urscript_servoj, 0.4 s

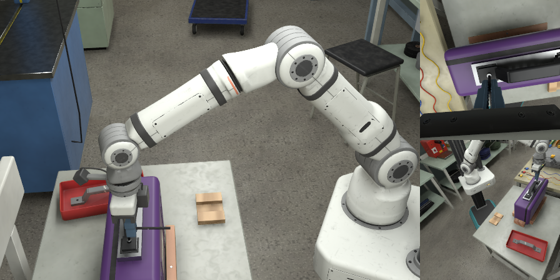R joints -40 36 81 0 64 -163, 532 391 996, 0 0 -100, 39 -92 0, 4. Torso joints 479. Base. Camera 61 1035 1793, 32 -74 -59, -92 -39 -2
servoj([-0.6920, 0.6257, 1.4084, -0.0001, 1.1104, -2.8476])
rq_move(245)
set_torso([0.479])
set_base([0.000, 0.000, 0.0000])

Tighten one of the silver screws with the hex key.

servoj([-0.6946, 0.6325, 1.4095, -0.0001, 1.1029, -2.8451])
rq_move(255)
